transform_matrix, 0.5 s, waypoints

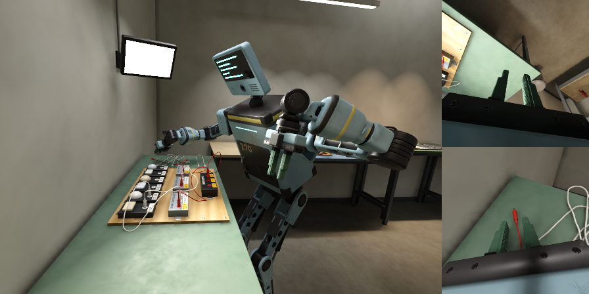R 415 -676 62, 24 -73 -64, -95 -31 0, 27. L 367 418 244, 20 1 -98, -3 100 0, 27. Base. Camera 826 845 443, -51 -83 -21, -86 52 5
right matrix: 0.193 -0.951 0.241 0.415 -0.607 -0.309 -0.732 -0.676 0.771 -0.005 -0.637 0.062; gripper: 0.027
left matrix: -0.979 -0.027 0.204 0.367 -0.026 1.000 0.007 0.418 -0.205 0.001 -0.979 0.244; gripper: 0.027
base: 0.000 0.000 0.000

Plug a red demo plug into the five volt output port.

right matrix: 0.194 -0.950 0.244 0.433 -0.607 -0.311 -0.731 -0.721 0.771 -0.007 -0.637 0.022
